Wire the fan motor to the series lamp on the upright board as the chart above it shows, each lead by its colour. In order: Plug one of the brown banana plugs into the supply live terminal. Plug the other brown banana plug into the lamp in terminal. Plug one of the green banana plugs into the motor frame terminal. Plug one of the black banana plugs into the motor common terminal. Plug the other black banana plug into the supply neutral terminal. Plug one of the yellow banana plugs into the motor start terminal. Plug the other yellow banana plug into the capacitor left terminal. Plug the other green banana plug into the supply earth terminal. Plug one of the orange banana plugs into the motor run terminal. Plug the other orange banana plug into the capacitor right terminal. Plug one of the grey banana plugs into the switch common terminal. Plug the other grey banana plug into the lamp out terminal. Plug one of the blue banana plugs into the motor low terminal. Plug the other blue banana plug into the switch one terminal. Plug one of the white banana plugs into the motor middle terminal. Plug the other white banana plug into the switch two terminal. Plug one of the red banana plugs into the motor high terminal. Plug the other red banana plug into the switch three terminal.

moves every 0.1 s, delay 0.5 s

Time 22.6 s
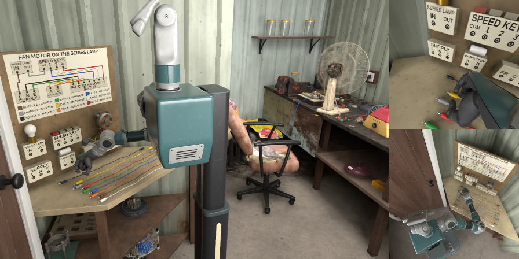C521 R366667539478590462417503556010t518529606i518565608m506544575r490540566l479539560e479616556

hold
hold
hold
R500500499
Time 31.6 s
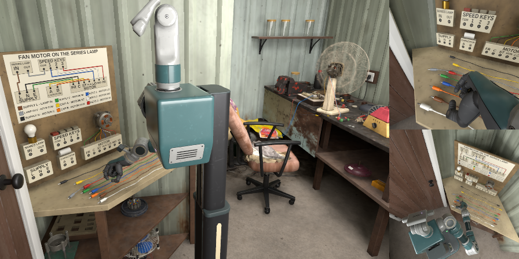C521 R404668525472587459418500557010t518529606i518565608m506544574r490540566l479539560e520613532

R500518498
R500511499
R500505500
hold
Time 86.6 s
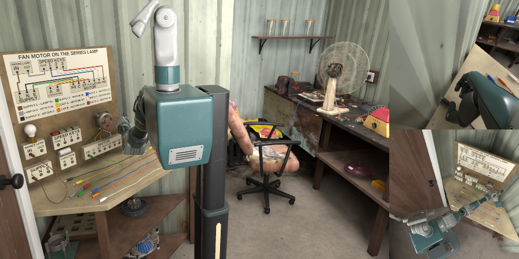C521 R413673647481587545595505529015t517526606i517568608m506543574r490540566l478539560e431625540

R501500498t500502500i500497500
Rt500504500i500495500
Rt500504500
Rt500503500i500495500
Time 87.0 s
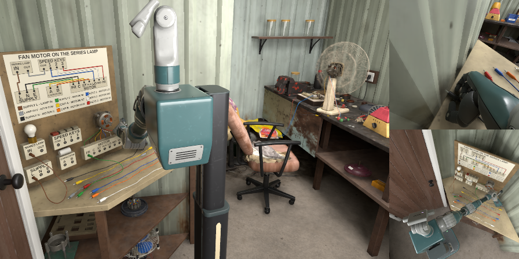C521 R411681648482587545596505529014t517526607i517568608m506543574r490540566l478539560e431622544

Rt500502500i500495500
Rt500502500i500495500
Rt500502500i500495500
Rt500503500i500495500
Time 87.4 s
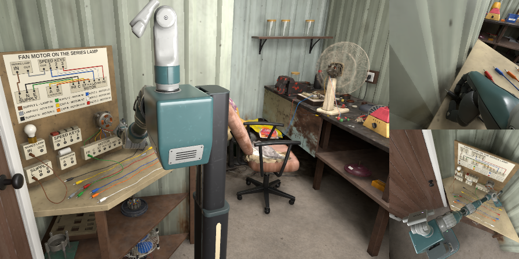C521 R412681648482587545596505529010t517529607i517565608m506543574r490540566l478539560e431622544

R501499499t500502500i500497500
Rt501503498i501497498m500500499r500500499l500500499
Rt501507495i501493495m500500497r500500497l501500497
Rt502508495i502492495
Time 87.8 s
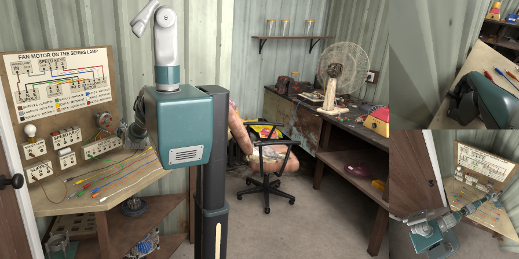C521 R412682648482587545596505529004t517532607i518559608m506543574r490540566l478539560e431622544

Rt501503498i501496498m500500497r500500497l501501497
Rt501503500i501495499m500500497r500500497l501500498
Rm500500497r500500497l500500498
Ri500495498m500500497r500500497l500500498
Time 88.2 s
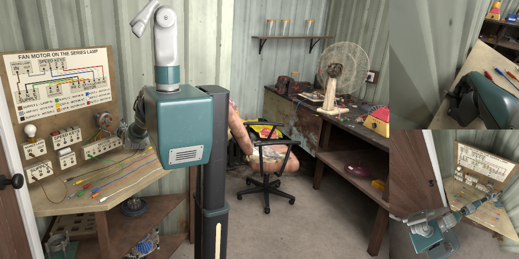C521 R412682648482587545596505529002t517534606i519558608m506543573r490540565l478539559e431622544

Rm500500497r500500497l500500498
R502498498
R509492492501500501500m500500497r500501498l500501498
R518484485502500503500
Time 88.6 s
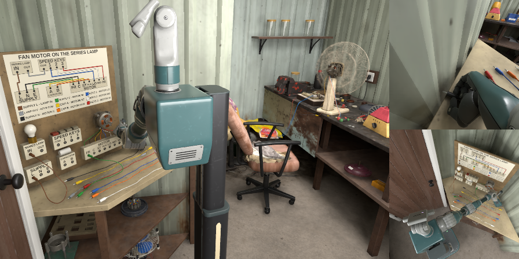C521 R411682648482587545596505529001t518535605i519557608m506543569r490540561l479540556e431622544

R524478478504499505500m500501498
R525474474505499508500t500505498i501495497r499501499l500501499
R516476467505498509500i501494496m500501499
R499481458503495508500t501506497i502493496m500501499r499501499l500501499
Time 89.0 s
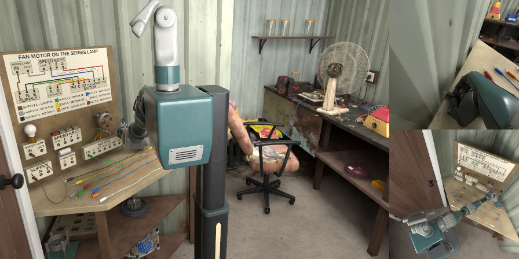C521 R413680647481587545595506529001t518534606i518557608m506543566r491540558l479540553e432624541

R484486451501492506500t501507496i501492495r500502499e503517457
R477489450500491505500t502508496i502491495e502512459
R474492451499491504500e500508462
R472494452498491504500t502509497i502490495
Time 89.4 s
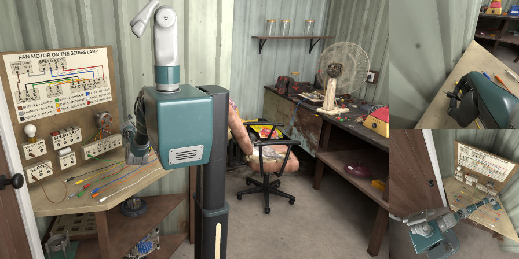C521 R421671638473582550594513531001t517534606i518557608m506544564r490541557l478541552e436635529

R471495453498491504500
R471495453498490503500
R469495454497489503500t501507497i501492495
R468496456496489503500t502508496i502491494e499499475
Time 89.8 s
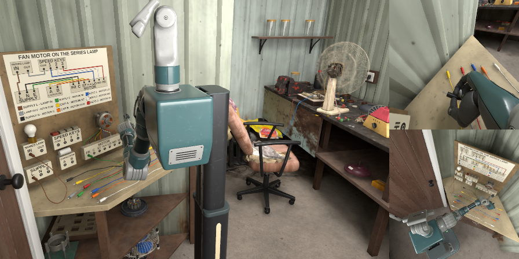C521 R414666618460579547589520542001t517535605i519556608m506545563r490543556l478542551e438642509

R465499462494487503500t502507497i502492495
R461502472492483502500t501506498
R461505489490482501500t501505498i500493496
R464509509489483499500t501504498i500494496
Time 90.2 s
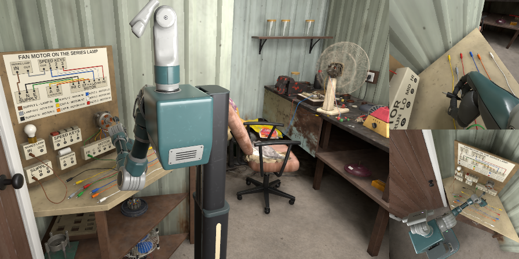C521 R401664597450578538581526553001t517535606i519556608m506545563r490543556l478542551e437644493

R471508519491487499500t501505498
R478504518495492499500t502507497i501493495
R487500510i502492495
R495499504i502493496
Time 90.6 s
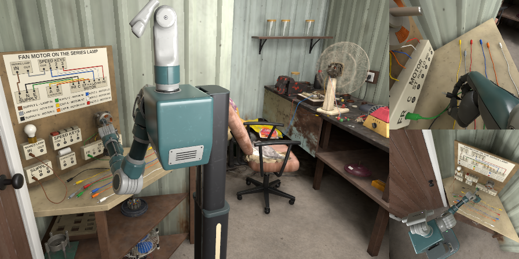C521 R384664581442579518567534566001t517535606i520556608m506545563r490543556l478542551e435643485

R500499500500500501500t501503499i501495497
hold
R502499500
Rm500500501
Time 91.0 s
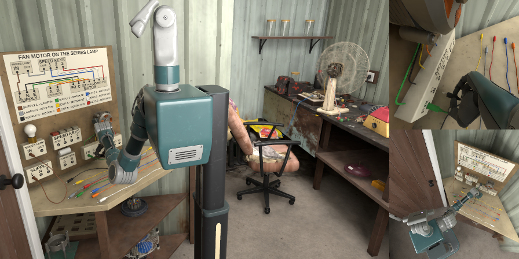C521 R372667587442581499556541572001t517534606i519556608m506545563r490543556l478542551e428640498

hold
hold
hold
R497499502501497501500
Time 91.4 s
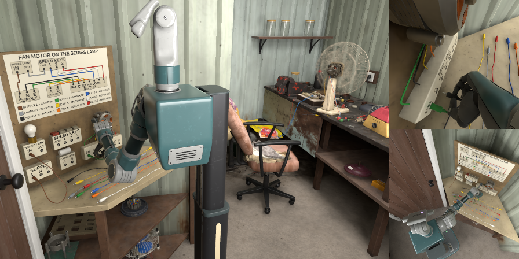C521 R371667588441581499555541572002t517534606i519556608m506545563r490543556l478542551e427639499

R493499505501494502500
R494499506501495501500
R496499504
R498499502
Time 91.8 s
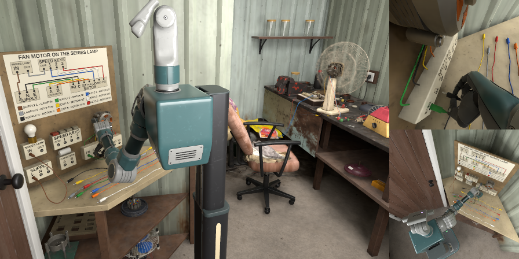C521 R371667588441581499556541572002t517534606i519556608m506545564r490543556l478542551e427639499

R499499501
R500499500500500501500
hold
Rt502505499
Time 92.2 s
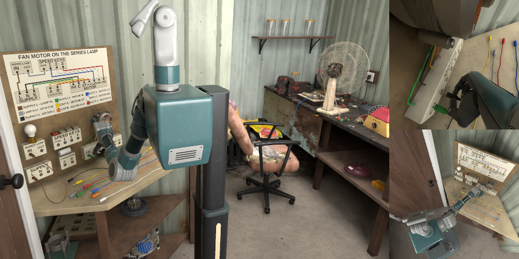C521 R368667590440580496550541576002t517534606i519556608m506545564r490543556l478542551e427639501

Rt502504499m500500499
Rt502506498i501493496m501500500r500500501
R499499500t503513494i503488492m500499501l501499501
R498499501t503517491i503485489
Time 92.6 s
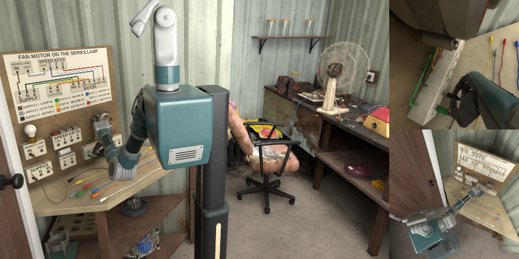C521 R368667590440580497550541576002t517534606i519556608m506545564r490543556l478542551e426639502

R496499502t503514493i503487491m500500499
R495498503t503516492i504484489m500501499r500500499l500501499
R493497503t504518490i504482487
R493497502t504520488i505480485
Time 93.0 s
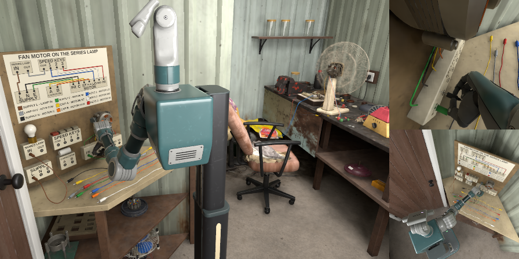C521 R368667590440580497550541576002t517534607i519556608m507545563r490543556l478542551e426639502

R492497502t505523486i506478482
R491496503t505524484i506476480
R490495503
R489495503t505524483i506476481
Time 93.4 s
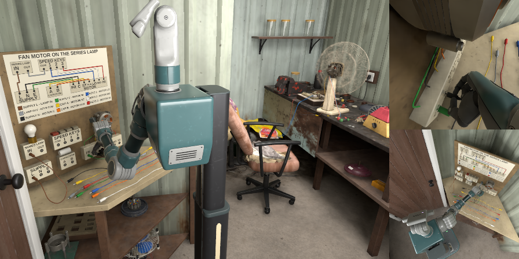C521 R367667591440580496550541576000t517535606i519556608m506545563r490543556l478542551e426638503

hold
hold
R492496502
Rt504519488i505480486
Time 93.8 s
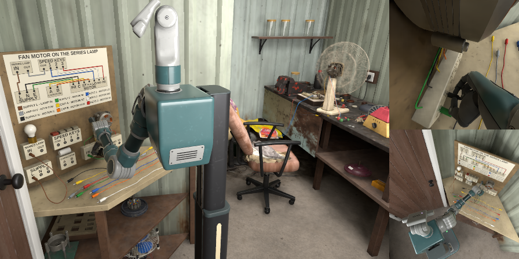C521 R365667592440580496551541576000t516536605i518557608m506545563r490543556l478542551e425637504

R496497500t501507497i501492496
R499498499t500499500i500499500
R500498499t500498500i500501500
Rt501497500i500501500
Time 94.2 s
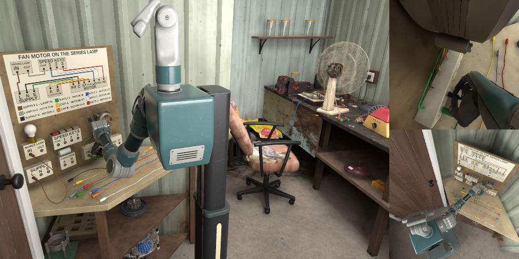C521 R365667592440580496551541575000t516537605i518557608m506545563r490543556l478542551e424637504

Rt501497500i500502499
Rt500494500i499506499m500499502r500499501l500499501
Rt501496501i499506499m500499505r500498504
R501499499m500498507r500499504l501498505
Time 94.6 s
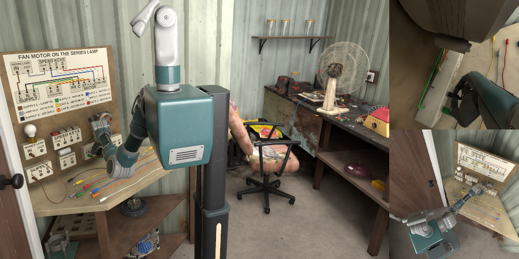C521 R365666592440580497551541576001t515536606i518558609m506545563r490543556l478542551e424637504

R505496498500499499500i500501500m500499507r500499507l500499503e504502504
R514487496501495498500t501500500i500499500m500500506l501499506
R523480491502490495500r500499505l500499504
R528480483502483492500r500500502l501499504
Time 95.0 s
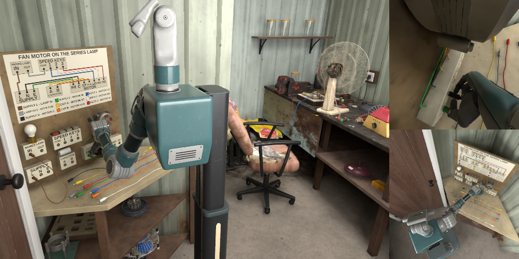C521 R364666592440580496550541576010t516530606i518564608m506544565r490542557l478541551e424637504

R523484474503477490500t500495500i500504500r500500502l500500502
R508489465505475491500t499491502i499507500l500500501
R490494457507475494500t499492501
R476497452507475497500t499496500
